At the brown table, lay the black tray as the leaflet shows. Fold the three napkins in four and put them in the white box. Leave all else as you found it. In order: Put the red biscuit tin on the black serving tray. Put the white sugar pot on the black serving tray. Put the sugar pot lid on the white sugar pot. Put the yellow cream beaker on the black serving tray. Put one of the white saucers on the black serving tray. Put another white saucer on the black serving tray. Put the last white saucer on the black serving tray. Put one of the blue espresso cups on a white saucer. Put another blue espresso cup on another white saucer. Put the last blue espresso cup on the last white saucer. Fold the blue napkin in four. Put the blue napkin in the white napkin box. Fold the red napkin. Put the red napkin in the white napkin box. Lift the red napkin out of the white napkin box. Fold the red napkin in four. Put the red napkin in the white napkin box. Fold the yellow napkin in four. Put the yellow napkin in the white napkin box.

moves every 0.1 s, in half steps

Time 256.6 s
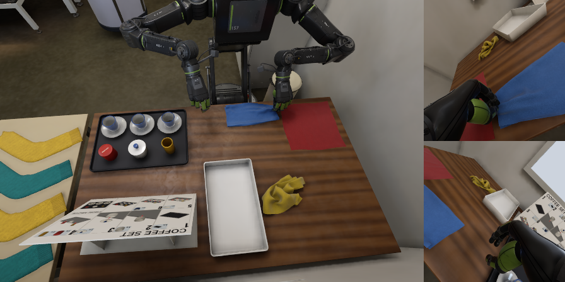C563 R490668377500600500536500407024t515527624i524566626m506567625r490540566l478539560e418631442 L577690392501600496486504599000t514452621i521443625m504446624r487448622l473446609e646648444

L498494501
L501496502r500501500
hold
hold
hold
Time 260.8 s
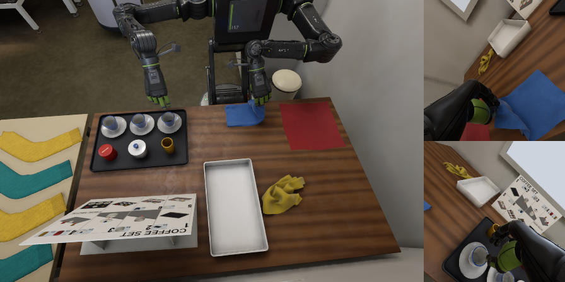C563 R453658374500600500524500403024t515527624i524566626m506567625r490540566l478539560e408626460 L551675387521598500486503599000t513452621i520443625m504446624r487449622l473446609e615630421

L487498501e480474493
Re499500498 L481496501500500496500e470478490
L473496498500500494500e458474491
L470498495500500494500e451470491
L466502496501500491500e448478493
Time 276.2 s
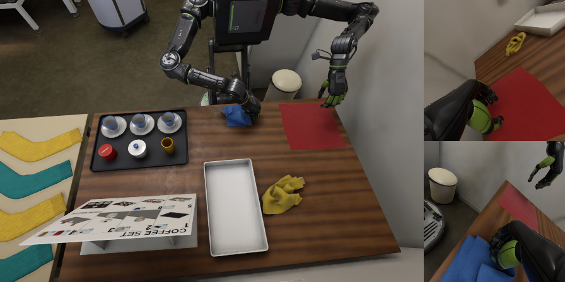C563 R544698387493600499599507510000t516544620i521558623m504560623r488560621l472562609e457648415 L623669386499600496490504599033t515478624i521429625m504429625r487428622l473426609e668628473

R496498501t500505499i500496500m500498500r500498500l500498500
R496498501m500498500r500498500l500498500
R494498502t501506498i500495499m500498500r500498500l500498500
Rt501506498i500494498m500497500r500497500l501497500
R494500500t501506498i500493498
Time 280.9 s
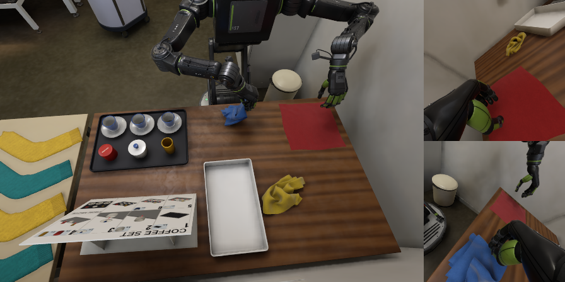C563 R537676386494600500599506510000t514549620i521555625m504553624r488551622l472553609e451638415 L623669386499600496490504599033t515478624i521429625m504429625r487428622l473426609e668628473

R486472497500500496500
R486470497500500496500e490482502
R486472497500500496500e490482502 Le497494499
R487472494500500496500e493492503
R488476496500500496500
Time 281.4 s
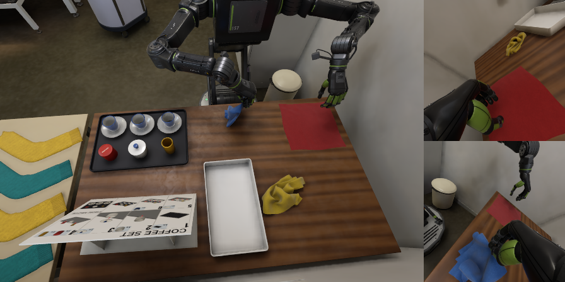C563 R533669384498600500599502510000t514549620i521555625m504553624r488551622l472553609e448634416 L623669386499600496490504599033t515478624i521429625m504429625r487428622l473426609e668627473

R488482498
R492484501501500497500
R496488501
hold
R498498501
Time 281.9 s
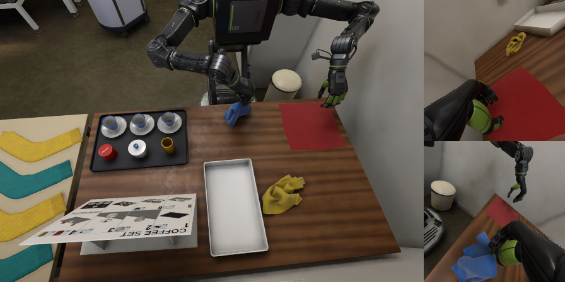C563 R532666384500600501599500510000t514549620i521555625m504553624r488551622l472553609e447634416 L623669386499600496490504599033t515478624i521429625m504429625r487428622l473426609e668627473

hold
hold
hold
hold
hold
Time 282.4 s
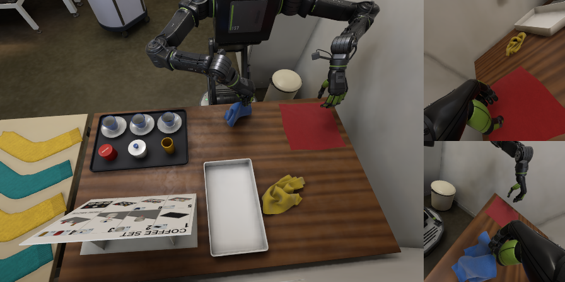C563 R532666384500600501599500510000t514549620i521555625m504553624r488551622l472553609e447634416 L623669386499600496490504599033t515478624i521429625m504429625r487428622l473426609e668627473

hold
hold
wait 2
R501500502
R503504503
R508510503
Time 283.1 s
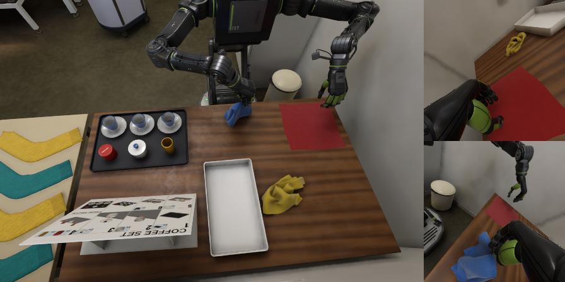C563 R533667384500600501599500510000t514549620i521555625m504553624r488551622l472553609e447634416 L623669386499600496490504599033t515478624i521429625m504429625r487428622l473426609e668627473

R510516505
R515522505
R517524504
R517524504
R517524506
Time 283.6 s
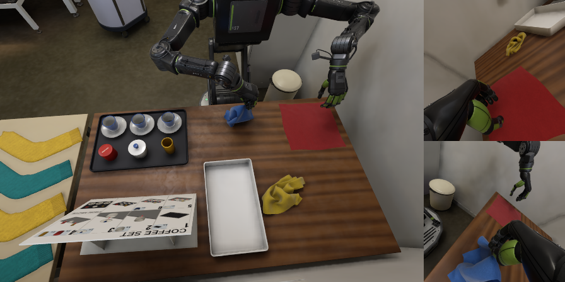C563 R538673385500600501599500510000t514549620i521555625m504553624r488551622l472553609e450637415 L623669386499600496490504599033t515478624i521429625m504429625r487428622l473426609e668627473

R517526504
R514528503497500499500
R513530506t503508497
R510528505
R510528505
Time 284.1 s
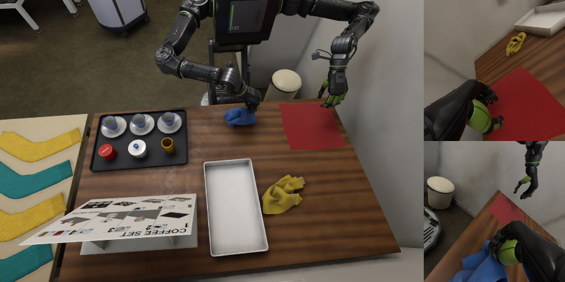C563 R542681386500600500599500511000t514550620i521555625m504553624r488551622l472553609e453642415 L623669386499600496490504599033t515478624i521429625m504429625r487428622l473426609e668627473

R510530505m501497499
R508528503e506508500
R505526502
R505524502i499490496
R503524503
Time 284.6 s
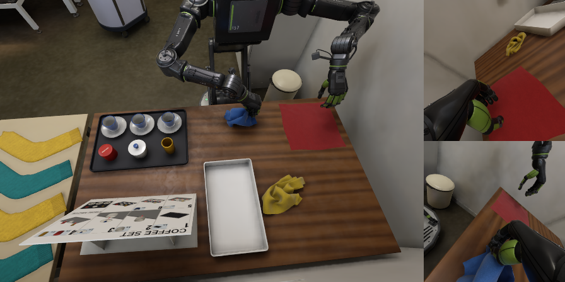C563 R544690386500600500599500511000t514550620i521555625m504553624r488551622l472553609e455645415 L623669386499600496490504599033t515478624i521429625m504429625r487428622l473426609e668627473

R503520501
R501516502
R501510502
R499506503
hold
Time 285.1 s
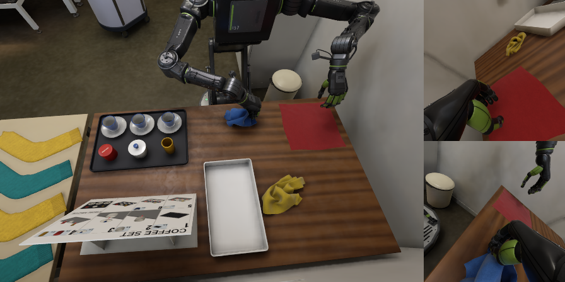C563 R545694386500600500599500511000t514550620i521555625m505553624r488551622l472553609e455647415 L623669386499600496490504599033t515478624i521429625m504429625r487428622l473426609e668627473

R498498501
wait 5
Rt502503498i499493497m500498499r500501500l500501500
R501498502t501493502i500499499m500502500r499506500l500506500
Rt501487504i500503500m500505501r500508500l500507500
R501496502t501484504i500506500m500508501r500509500l500509500
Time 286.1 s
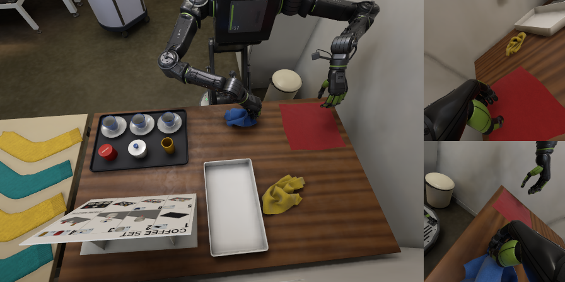C563 R545693386500600500599500511001t515541623i521557625m504557625r488557621l472559609e456647415 L623669386499600496490504599033t515478624i521429625m504429625r487428622l473426609e668627473

R503496501i500505501
Rt500492501i500505501m500505501r500505500l500506500
R501498504m500503500
R501496504t500496500i500504500m500504500r500504500l500504500
R503494503
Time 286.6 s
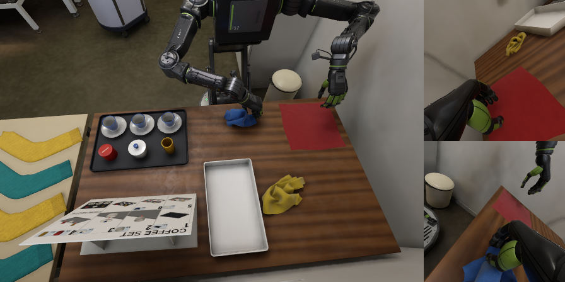C563 R546693386500600500599500511020t515529625i521564626m504564625r488564621l472567609e456647415 L623669386499600496490504599033t515478624i521429625m504429625r487428622l473426609e668627473

R503490503t500497500i500503500m500503500r500503500l500503500
R503482503
R505474502
R506468504
R506464504
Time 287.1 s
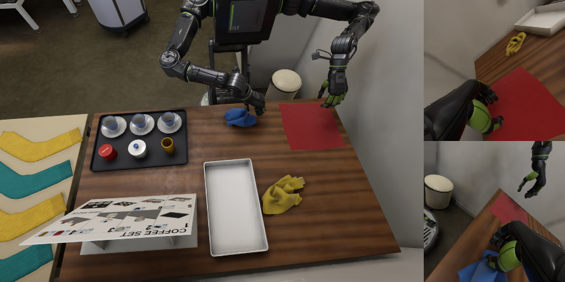C563 R548687387500600500599500511024t515527625i521566626m504566625r488567621l472569609e457645414 L623669386499600496490504599033t515478624i521429625m504429625r487428622l473426609e668627473

R504460505500504500500
R500460504500506500500t500499500i500501500m500501500r500501500l500501500
R493458503500512500500
R488458503502518499500t500498500i500502500m500501500r500502500l500502500e483472500
R483458500500522500500
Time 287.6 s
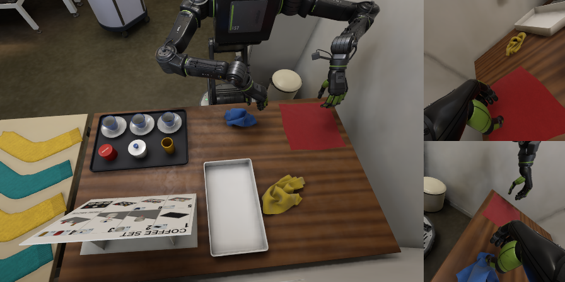C563 R547676387500600500600500499026t515526625i521568626m504567625r488568621l472570609e456639413 L623669386499600496489504599033t515478624i521429625m504429625r487428622l473426609e668627473

R477460501500528500500t500498500m500502500r500502500
R470462499500530500500i500501500r500501500
R463466498500532500500r500501500l500501500
R457474495500532500500
R452480493499532498500
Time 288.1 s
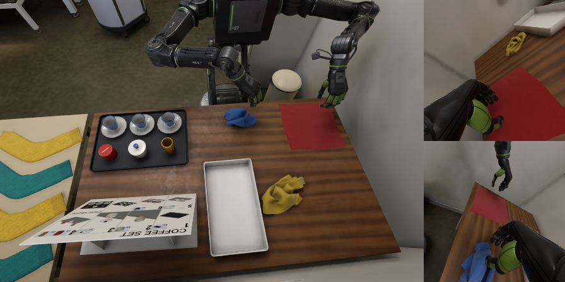C563 R538667386500600500595500470029t515525625i521569626m504569625r488570622l472572609e446633417 L623669386499600496490504599033t515478624i521429625m504429625r487428622l473426609e668627473

R445488492499532498500
R439492492500532500500
R437496493500532500500
R439496492499532498500
R438496490499532498500
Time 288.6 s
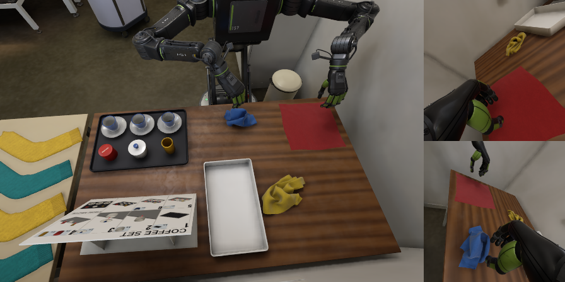C563 R522666383502600499581498442029t515525625i521569626m504569625r488570622l472572609e433632425 L623669386499600496490504599033t515478624i521429625m504429625r487428622l473426609e668627473

R438496490500532500500e463488532
R439496492500532500500
R439494492500532500500
R438494490500532500500
R438496490500532500500
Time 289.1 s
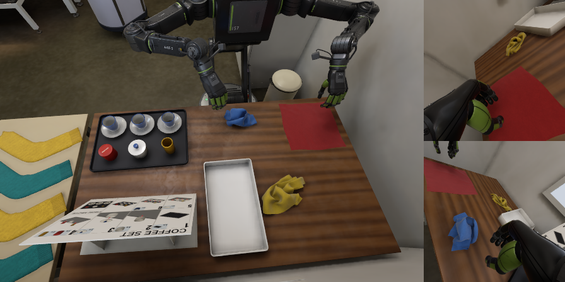C563 R506665380502600498562498422029t515525625i521569626m504569625r488570622l472572609e424630434 L623669386499600496490504599033t515478624i521429625m504429625r487428622l473426609e668628473

R439496492497532499500
R443496492497530499500
R452496493500526500500
R462496496500520500500
R473496498500514500500
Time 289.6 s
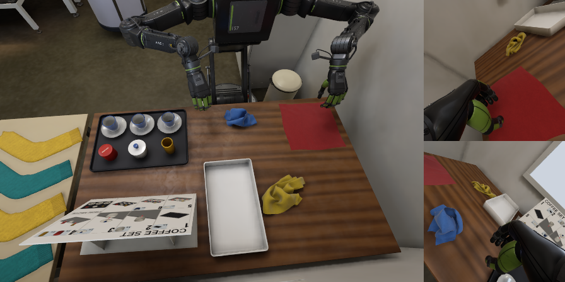C563 R491664378502600497538496408029t515525625i521569626m504569625r488570622l472572609e418629442 L623669386499600496490504599033t515478624i521429625m504429625r487428622l473426609e668628473

R483498500500508500500
R491498499
hold
hold
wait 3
R501498504500502500500
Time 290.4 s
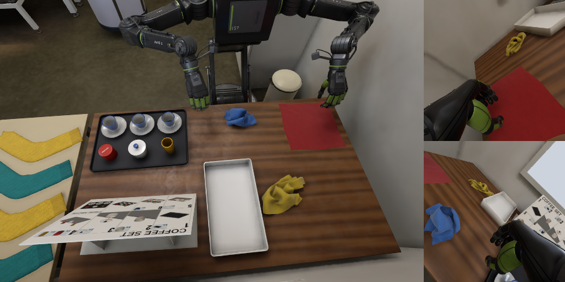C563 R490664377502600497536497407029t515525625i521569626m504569625r488570622l472572609e417629443 L623669386499600496490504599033t515478624i521429625m504429625r487428622l473426609e668628473

hold
hold
hold
R502502506501498502500r500499500
R508506510t500502500i500498500r500498500l500498500
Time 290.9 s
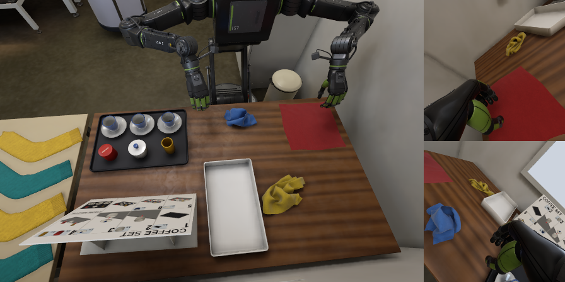C563 R491665378501600497536497407029t515525625i521569626m504569625r488569621l472572609e417629443 L623669386499600496490504599033t515478624i521429625m504429625r487428622l473426609e668628473

R519514516503496501500t500501500i500499500m500498500
R528522521503492501500t500503500i500497500m500496500r500497500l501497500
R536528527503490501500t501506499i500496499m500499500
R540532531505490502500t500504500i500496500m500496500r500497500l500497500e514504481
R542534535506490504500t500505499i500496499m500499500
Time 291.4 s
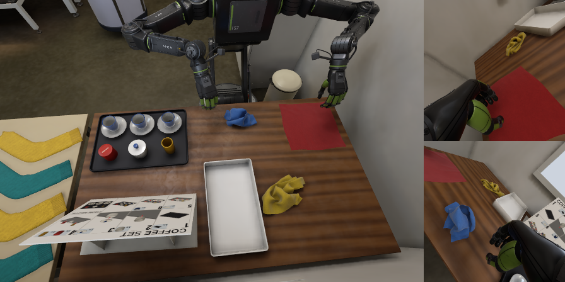C563 R498672384500600501542501409020t515530624i521564625m504566625r488566621l473568609e420631439 L623669386499600496490504599033t515478624i521429625m504429625r487428622l473426609e668627473

R544532534505490502500t500502500i500498500m500496500r500497500l500496500
R543534533505490502500t500504499i500497499m500499499
R540534530505492502500t500501500i500499500m500496500r500497500l500497500
R536534525503492503500t500503500i500499500m500499500l500499500
R533530519503494501500t500499501i500500501m500498501
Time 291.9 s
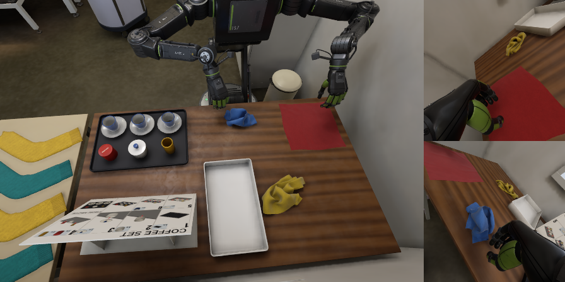C563 R511682393496600505551506414012t515534624i521561625m504562625r488562621l472564609e426636433 L623669386499600496490504599033t515478624i521429625m504429625r487428622l473426609e668627473

R528530511t500505499i500497500m500499500
R521530505t500499500i499500500
R519528503i500501500
R518526502i500501500
R513522501
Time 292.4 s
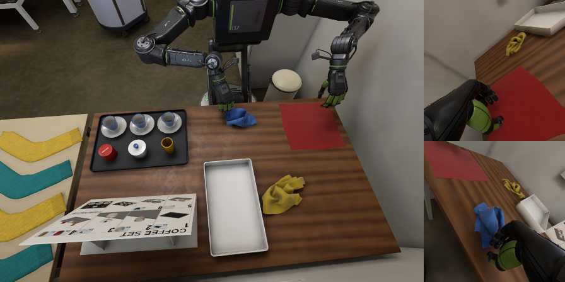C563 R517691393496600506551507414013t515533624i521561625m504561625r488561621l472564609e431641429 L623669386499600496490504599033t515478624i521429625m504429625r487428622l473426609e668627473

R509520501
R504516500
R500510500
R500506500
hold
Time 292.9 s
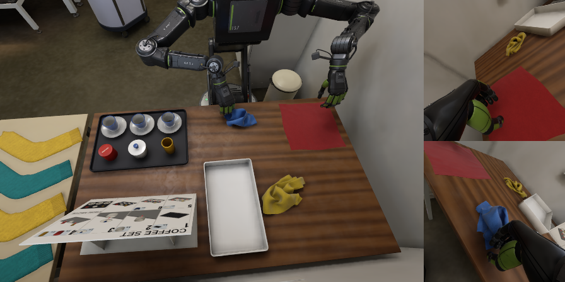C563 R518694393497600506551507414013t515533624i521561625m504561625r488561621l472564609e432643428 L623669386499600496490504599033t515478624i521429625m504429625r487428622l473426609e668627473

R499500503
hold
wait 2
R498500501
hold
R500504500
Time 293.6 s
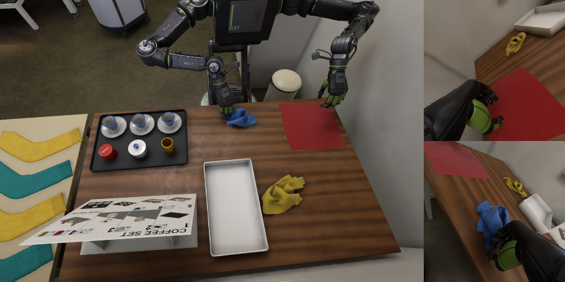C563 R518695393497600506551507414013t515533624i521561625m504561625r488561621l472564609e432643428 L623669386499600496489504599033t515478624i521429625m504429625r487428622l473426609e668627473

R501508502
R501508502
R501508502
R500506500
R500504500
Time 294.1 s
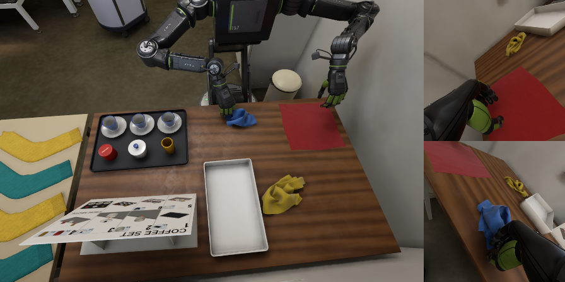C563 R518697393497600506551506414012t515533624i521560625m504561625r488561621l472564609e432644428 L623669386499600496490504599033t515478624i521429625m504429625r487428622l473426609e668627473

R499504503
R495504504i500502501
R491504506
R488504507m499501501
R482506509
R478506511
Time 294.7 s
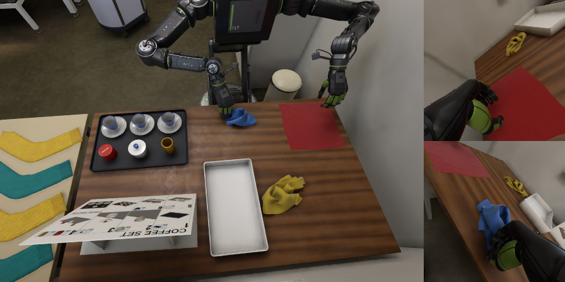C563 R517697394497600505551506414013t515533624i521561625m504561625r488561621l472564609e431644430 L623669386499600496490504599033t515478624i521429625m504429625r487428622l473426609e668627473

R479506513e485488510
R478506511i501502501e485492512
R478506511m501500500e484498515
R477506513
R477508513
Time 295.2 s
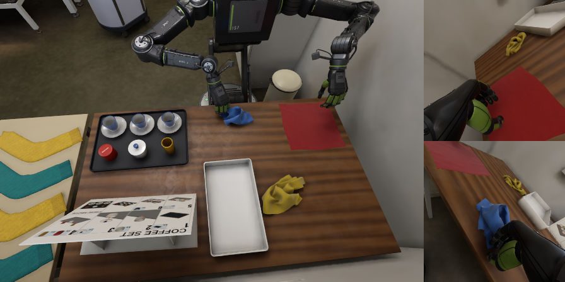C563 R512697396497600505551506414013t515533624i522562626m504561626r488561621l472564609e426642434 L623669386499600496490504599033t515478624i521429625m504429625r487428622l473426609e668627473

R478508511
R478508511i499500500
R478508511
R482508509i499499500
R488508507i500499500
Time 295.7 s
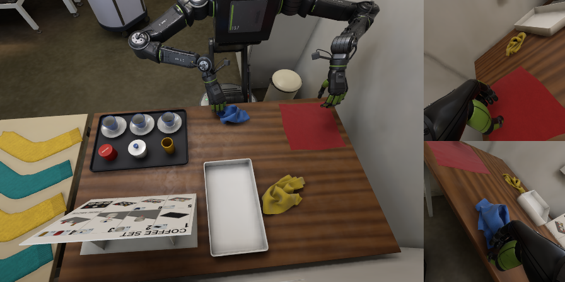C563 R508697398497600505551506414013t515533624i521561626m505561626r488561621l472564609e423641437 L623669386499600496490504599033t515478624i521429625m504429625r487428622l473426609e668627473

hold
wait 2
R495504504i500501500
R495502504
R497496503500500500500
R501490502497500499500
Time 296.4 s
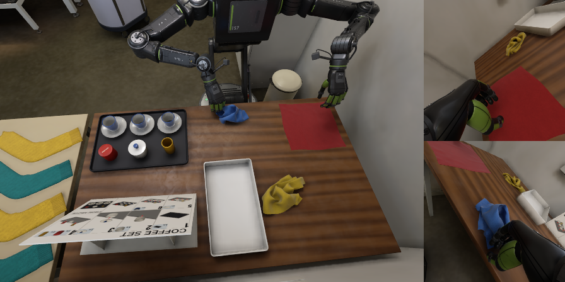C563 R507696398497600505551506414013t515533624i521561626m505561626r488561621l472564609e422641438 L623669386499600496490504599033t515478624i521429625m504429625r487428622l473426609e668627473

R506488498491502495500
R510490494484502491500
R512494491480502488500
R512496491480504488500
R510500492481504490500
